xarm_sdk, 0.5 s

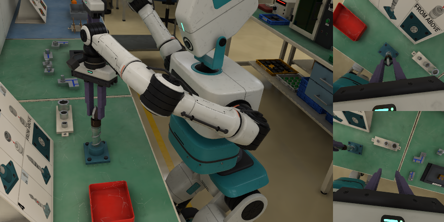R 361 -328 287, 0 0 -100, 0 -100 0, 50. L 420 -53 163, 0 0 -100, 66 -75 0, 29. Base. Camera 631 879 747, -38 -77 -51, -92 39 9
right.set_servo_cartesian([361.1, -328.4, 287.2, 179.9, -0.1, 0.0])
right.set_gripper_position(335)
left.set_servo_cartesian([420.1, -52.7, 162.8, -179.9, 0.0, 41.0])
left.set_gripper_position(194)
base.move(0.0, 0.0, 0.0)

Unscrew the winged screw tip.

right.set_servo_cartesian([361.0, -328.6, 287.2, 179.9, -0.1, 0.0])
left.set_servo_cartesian([419.4, -53.4, 162.9, -179.9, 0.0, 104.0])
left.set_gripper_position(0)
